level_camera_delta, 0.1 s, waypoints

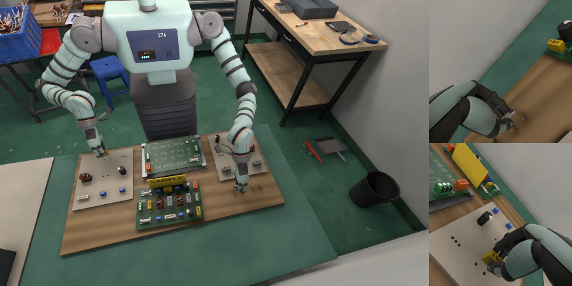R -421 680 448, 0 100 0, 28 0 -96, 9, tips 13 29 104, 20 50 105, 5 50 105. L 121 690 317, 0 100 0, -24 0 97, 7, tips 12 -29 104, 20 -48 105, 6 -49 105. Base. Camera 757, 4 80 60, 100 -5 0

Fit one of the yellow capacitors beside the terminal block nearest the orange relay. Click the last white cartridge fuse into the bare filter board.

R563495520499432500491t501511497i499495498m499496498 L415490595500499500493t502491497i499505498m499504498 B500501500
